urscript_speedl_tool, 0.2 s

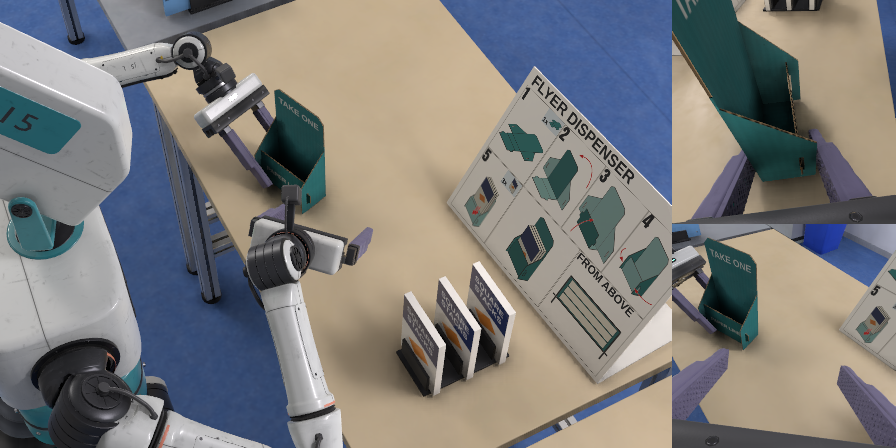R -36 1398 1036, 24 64 73, 94 1 -33, 128. L -123 1548 1271, 57 62 -54, -69 0 -73, 58. Base. Camera 1573, -1 80 60, 100 1 0

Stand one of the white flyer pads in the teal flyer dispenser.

speedl(in_tool([-0.049, 0.108, -0.101, -0.56, -0.01, 0.50]), a=5) # right
rq_move(0) # right
speedl(in_tool([0.000, 0.034, 0.023, 0.29, 0.01, -0.24]), a=5) # left
rq_move(147) # left
set_base([0.000, 0.000, 0.00])
